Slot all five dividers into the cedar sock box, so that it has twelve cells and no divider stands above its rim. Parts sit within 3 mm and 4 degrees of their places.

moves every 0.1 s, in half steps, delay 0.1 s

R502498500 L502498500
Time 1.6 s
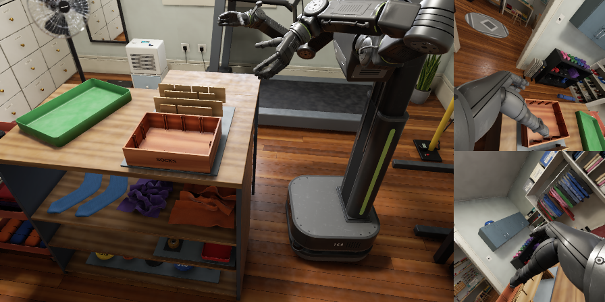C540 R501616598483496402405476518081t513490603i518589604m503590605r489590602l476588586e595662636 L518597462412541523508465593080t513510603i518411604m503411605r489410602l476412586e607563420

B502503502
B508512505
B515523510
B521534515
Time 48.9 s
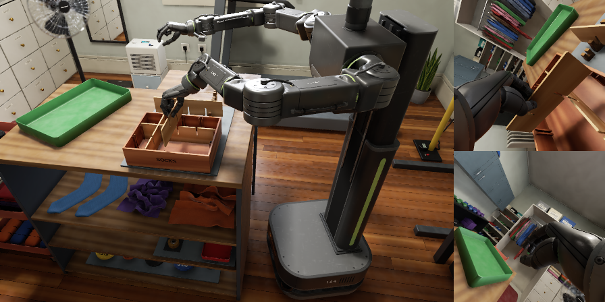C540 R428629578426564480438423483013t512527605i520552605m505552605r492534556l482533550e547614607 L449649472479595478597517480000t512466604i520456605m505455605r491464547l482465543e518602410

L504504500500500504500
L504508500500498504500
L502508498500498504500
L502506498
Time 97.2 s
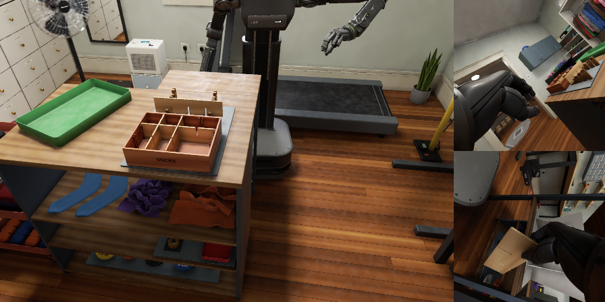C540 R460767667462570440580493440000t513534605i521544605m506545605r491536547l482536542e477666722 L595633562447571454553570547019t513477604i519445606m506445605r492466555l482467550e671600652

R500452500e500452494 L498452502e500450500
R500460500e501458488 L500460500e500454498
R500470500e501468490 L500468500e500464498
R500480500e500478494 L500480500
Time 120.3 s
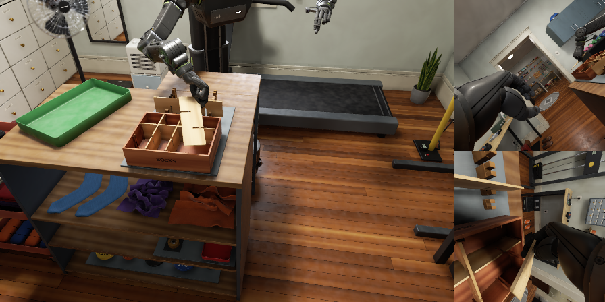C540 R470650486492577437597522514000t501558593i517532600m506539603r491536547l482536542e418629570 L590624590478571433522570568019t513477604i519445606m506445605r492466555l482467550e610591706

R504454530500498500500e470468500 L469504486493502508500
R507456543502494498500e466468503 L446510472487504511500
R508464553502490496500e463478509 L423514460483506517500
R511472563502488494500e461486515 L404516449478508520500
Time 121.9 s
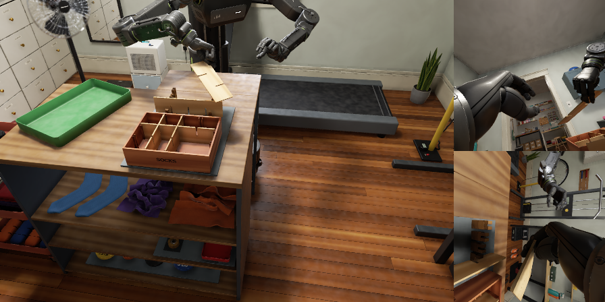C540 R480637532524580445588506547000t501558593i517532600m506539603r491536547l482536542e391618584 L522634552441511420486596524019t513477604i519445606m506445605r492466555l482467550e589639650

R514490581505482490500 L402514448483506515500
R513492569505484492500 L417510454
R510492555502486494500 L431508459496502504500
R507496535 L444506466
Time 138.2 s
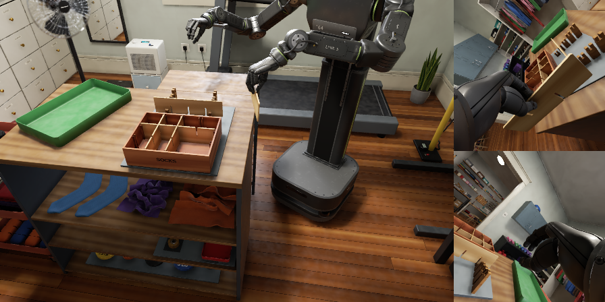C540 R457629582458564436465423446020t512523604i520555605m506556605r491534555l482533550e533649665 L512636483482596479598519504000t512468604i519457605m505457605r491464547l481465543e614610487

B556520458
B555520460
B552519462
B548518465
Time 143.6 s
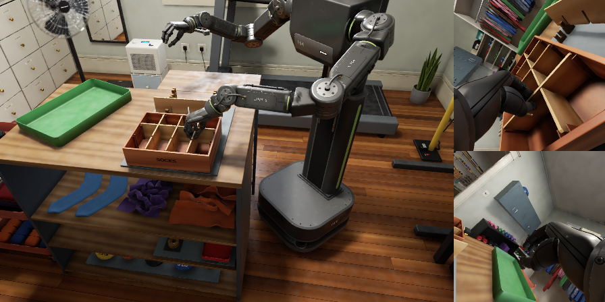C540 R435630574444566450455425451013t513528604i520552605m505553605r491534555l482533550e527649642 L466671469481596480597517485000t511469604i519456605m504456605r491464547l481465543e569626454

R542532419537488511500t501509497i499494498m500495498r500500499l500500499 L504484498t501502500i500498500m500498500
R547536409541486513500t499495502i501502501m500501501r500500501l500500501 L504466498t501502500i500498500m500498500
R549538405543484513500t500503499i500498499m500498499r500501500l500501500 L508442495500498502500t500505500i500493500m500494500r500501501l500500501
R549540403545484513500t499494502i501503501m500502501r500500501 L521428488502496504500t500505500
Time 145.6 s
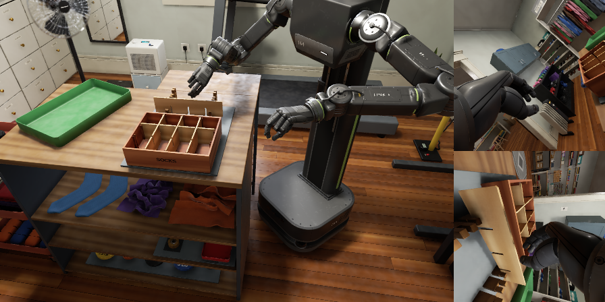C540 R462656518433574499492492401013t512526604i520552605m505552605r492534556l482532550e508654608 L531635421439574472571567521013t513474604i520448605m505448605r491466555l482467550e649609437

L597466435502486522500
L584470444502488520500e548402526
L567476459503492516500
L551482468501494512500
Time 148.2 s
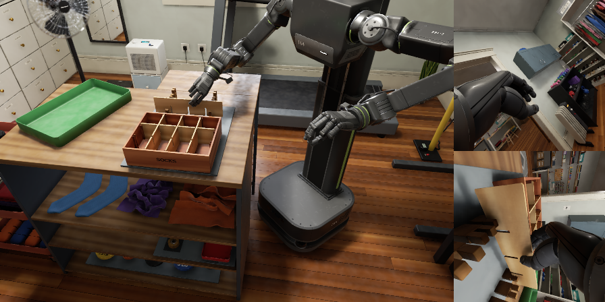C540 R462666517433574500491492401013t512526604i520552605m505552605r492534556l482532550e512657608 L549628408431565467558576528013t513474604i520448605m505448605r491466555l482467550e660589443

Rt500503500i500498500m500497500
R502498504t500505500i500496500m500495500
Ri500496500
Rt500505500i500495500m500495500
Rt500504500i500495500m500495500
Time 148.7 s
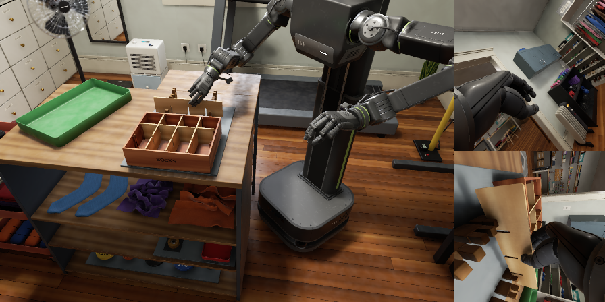C540 R462665517433574500491492401005t512531604i520548605m505548605r492534556l482532550e512657608 L549628408431565467558576528013t513474604i520448605m505448605r491466555l482467550e660589443

Rt500504500i500495500m500495500
Rt500502499i499498500m500499499
R500500502t501509497i499497499m500497498r500500499
Rt502516493i498495497m499494496r500500497l501500498
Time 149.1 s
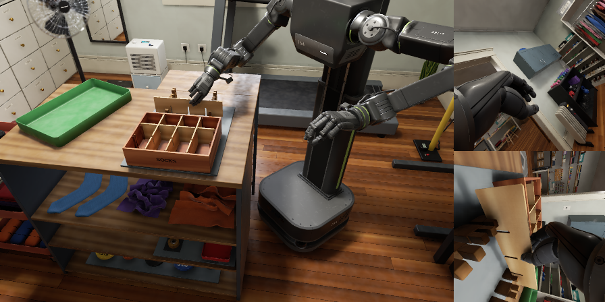C540 R462665517433574500491492401002t512531605i520545606m505545606r492534556l482532550e512657608 L549628408431565467558576528013t513474604i520448605m505448605r491466555l482467550e660589443

Rt502519492i498493496m499492495
Rt502517493
Ri498491496m500491495r500500498l501500498
Rm500491496r500500498
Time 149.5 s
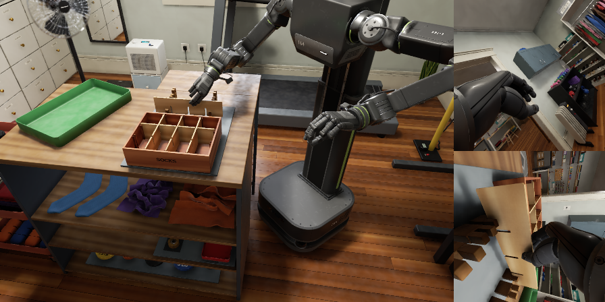C540 R462666517433574500491492401000t512534604i520545605m505545605r492534553l483532548e512657608 L549628408431565467558576528013t513474604i520448605m505448605r491466555l482467550e660589443

Rr500500498l500500498
hold
Rt502517493i498492497r500500498l500500498
R502496502
R500484502
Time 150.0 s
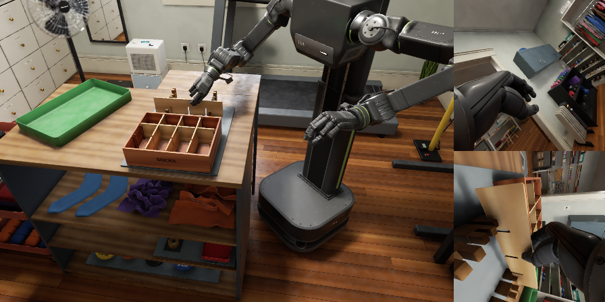C540 R462665517433574500491492401000t513534604i519545605m506545605r492533550l482533545e512657608 L549628408431565467558576528013t513474604i520448605m505448605r491466555l482467550e660589443

R500466502r500501498l500501499
R500440500
R501420492
R495422462
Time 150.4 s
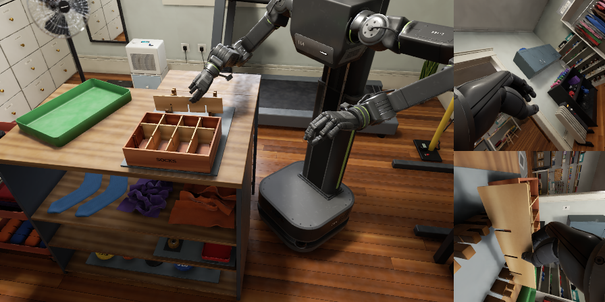C540 R462659517433574500491492401000t513534604i519545605m506545605r492534548l482533544e508655606 L549628408431565467558576528013t513474604i520448605m505448605r491466555l482467550e660589443

R488440425
R484464394
R483482378
R482492372
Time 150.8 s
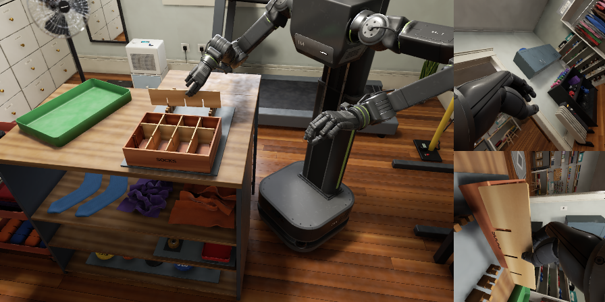C540 R459650504433574501491493401000t513534604i519545605m506545605r492534548l482534544e503651589 L549628408431565467558576528013t513474604i520448605m505448605r491466555l482467550e660589443

R481496374
R483498378e496460393
R485500383e485442409
R484500392e482434418
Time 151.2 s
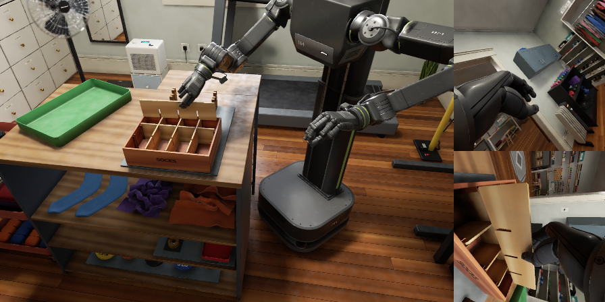C540 R456650482433574501490493401000t513534604i519545605m506545605r492534548l482534544e502645570 L549628408431565467558576528013t513474604i520448605m505448605r491466555l482467550e660589443

R485500405e494440423
R488500425
R492500445i499492497m498490495r500501499l500501499
R496500470
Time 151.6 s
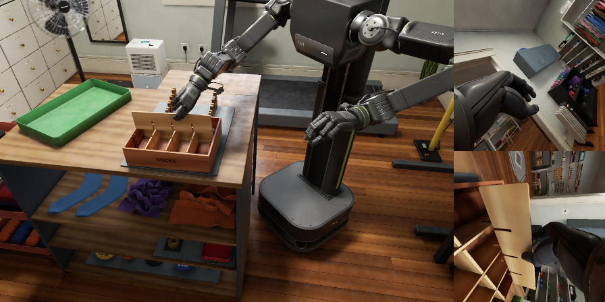C540 R453650466433574501490493401000t513534604i519545605m506545605r492534548l482534544e502636558 L549628407431565467558576528013t513474604i520448605m505448605r491466555l482467550e660589443

hold
hold
hold
Rt501517493i498493497m499491495r499501499l500501500
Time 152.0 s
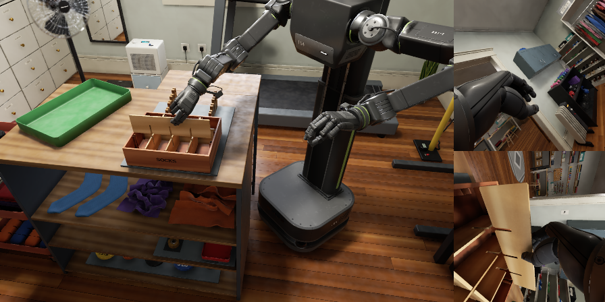C540 R453650463433574500491492401000t513533604i520545605m506545605r492535547l482534543e502635556 L549628408431565467558576528013t513474604i520448605m505448605r491466555l482467550e660589443

hold
R500500502500498502500
R500502504502496504500
R500504504504496504500
R502508504504496504500
R502508502502496504500
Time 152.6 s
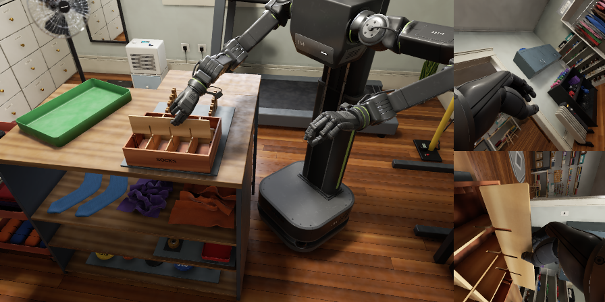C540 R453651463431573500493494400000t513533604i520545605m507545605r491536547l481535543e502635557 L549628408431565467558576528013t513474604i520448605m505448605r491466555l482467550e660589443

hold
hold
hold
R502502504502500500500
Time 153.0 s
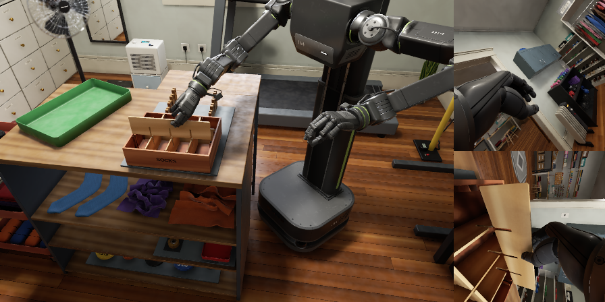C540 R453652463430572500494494400000t513533604i520545605m507545605r491536547l481535543e502636557 L549628408431565467558576528013t513474604i520448605m505448605r491466555l482467550e660589443

R502506504
R502512504502502500500
R502516504
R502526504
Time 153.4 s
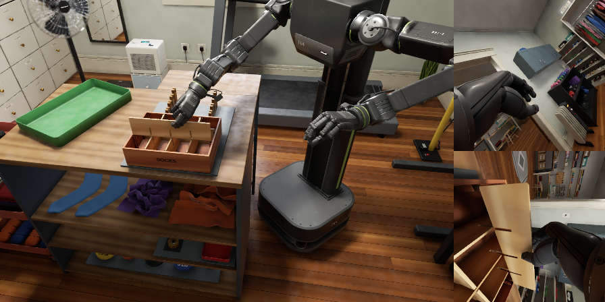C540 R453654463430572501494495400000t513533604i520545605m507545605r491536547l481535543e503636557 L549628408431565467558576528013t513474604i520448605m505448605r491466555l482467550e660589443

R502534504
R502542504m498490494
R502546502
R500550502
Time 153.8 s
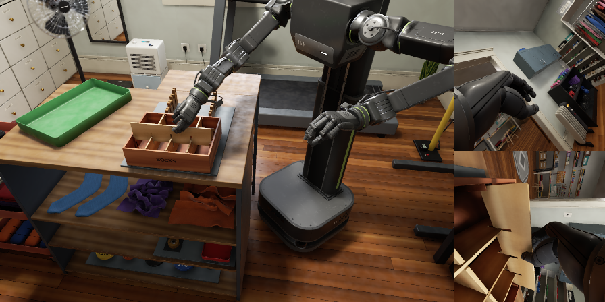C540 R453660463430572501494495400000t513533604i520545605m507544605r491536547l481535543e504639557 L549628408431565467558576528013t513474604i520448605m505448605r491466555l482467550e660589443

R500550504
R500544504
R502536504
R502528504
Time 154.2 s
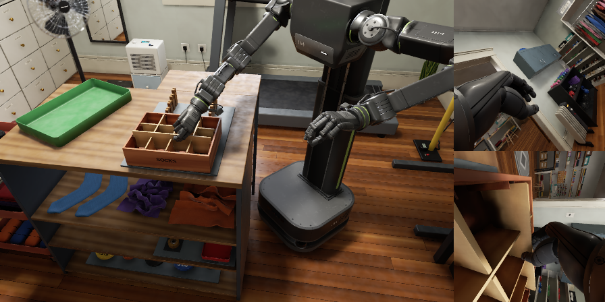C540 R453669463430572501494495400000t513533604i520545605m507544605r491536547l481535543e506641557 L549628408431565467558576528013t513474604i520448605m505448605r491466555l482467550e660589443

R502518502
hold
hold
R502500504
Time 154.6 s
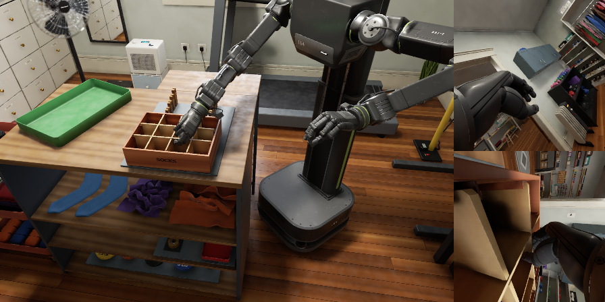C540 R453671463430572501494495400000t513533604i520545605m507544605r491536547l481535543e507642557 L549628408431565467558576528013t513474604i520448605m505448605r491466555l482467550e660589443

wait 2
Rt501513495i499495498m498492495
Rt500504499i500498500m499497499
Rt500499500i500501500m500501500
Rt500499500i500501500
Rt500498500i500502500m500502500
Rt500498500i500502500m500502500
Rt500494500i500506500m500507500r500499501l500499501
Rt500490500i500510500m500511500l500500502
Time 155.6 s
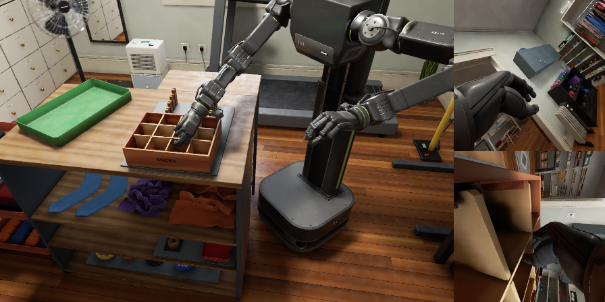C540 R453671464430572501494495400007t512530604i520549605m507549605r491536547l481535543e507642557 L549628408431565467558576528013t513474604i520448605m505448605r491466555l482467550e660589443

Rm499510500r500500504l500499503
R500498502m499506500r500499503l501498505
Rm499502500r500499506l501499503
Rl500500502
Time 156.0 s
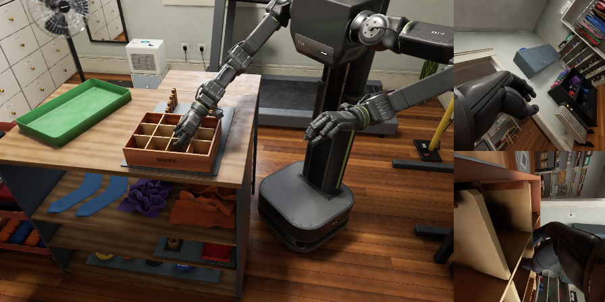C540 R453671464430572501494495400024t512521604i520558606m506558605r491534551l482533547e507642557 L549628408431565467558576528013t513474604i520448605m505448605r491466555l482467550e660589443

Rr500500504l500500501
Rl500500501
R502494502
R502482502l501500501
R500466504
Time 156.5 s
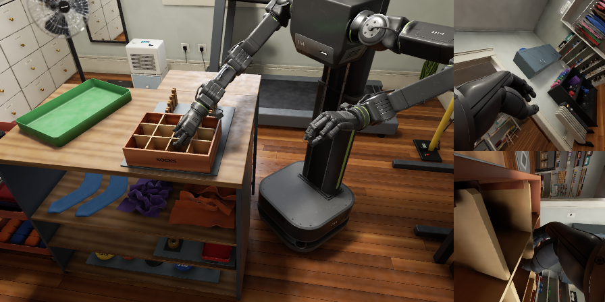C540 R453671463430572501494495400025t512521604i520558606m506558605r491534555l482534549e507642557 L549628408431565467558576528013t513474604i520448605m505448605r491466555l482467550e660589443

R499444510
R499426518496500500500l500499501
R492420548490504497500
R488422577480506495500
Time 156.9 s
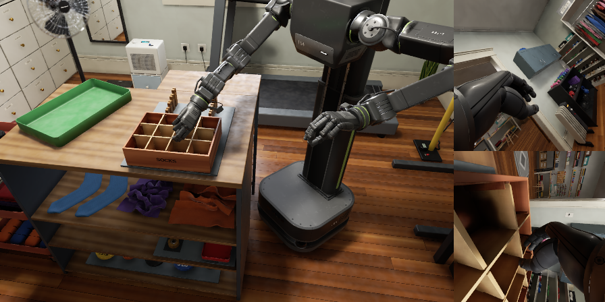C540 R453661465430572500494494400025t512521604i520558606m506558605r491534555l482533550e504640560 L549628407431565467558576528013t513474604i520448605m505448605r491466555l482467550e660589443

R482426603475508492500
R479428615473510492500
R479430621473510490500
R479432619473510492500e480508605
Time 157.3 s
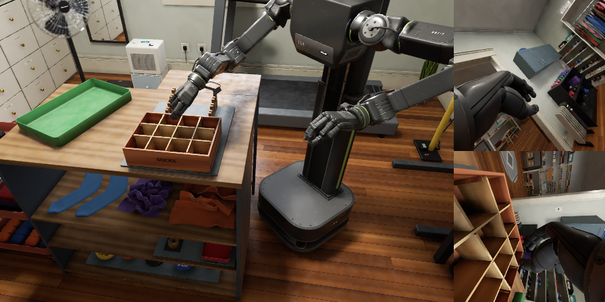C540 R451650478433574494489482402025t512521604i520558606m506558605r491534555l482533550e500644573 L549628408431565467558576528013t513474604i520448605m505448605r491466555l482467550e660589443

R482438609475510492500
R483444597477508492500
R486456577482506495500
R490470555486506495500
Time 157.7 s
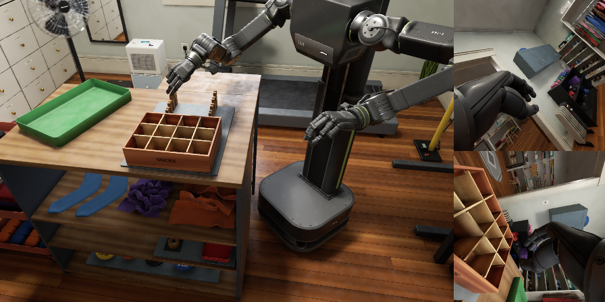C540 R447640497436575486483468407025t512521604i520558606m506558605r491534555l482533550e498645589 L549628408431565467558576528013t513474604i520448605m505448605r491466555l482467550e660589443

R495482534492504497500
hold
hold
hold
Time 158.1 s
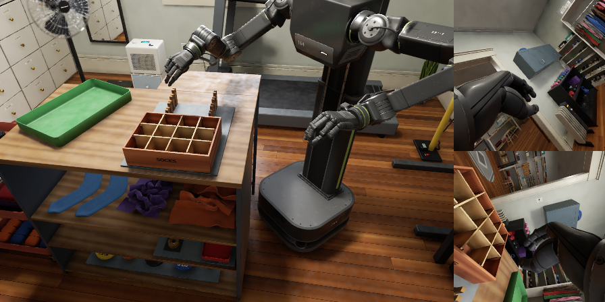C540 R446636503437576483480463409025t512521604i520558606m506558605r491534555l482533550e497645596 L549628408431565467558576528013t513474604i520448605m505448605r491466555l482467550e660589443

R500498502
hold
hold
hold
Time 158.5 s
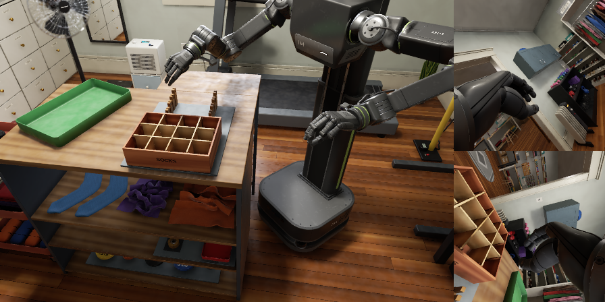C540 R446636503437576483480463409025t512521604i520558606m506558605r491534555l482533550e497645595 L549628408431565467558576528013t513474604i520448605m505448605r491466555l482467550e660589443

hold
hold
hold
hold
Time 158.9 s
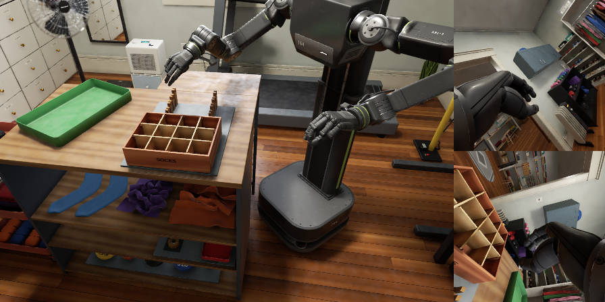C540 R446636503437576483480463409025t512521604i520558606m506558605r491534555l482533550e497645595 L549628408431565467558576528013t513474604i520448605m505448605r491466555l482467550e660589443

done
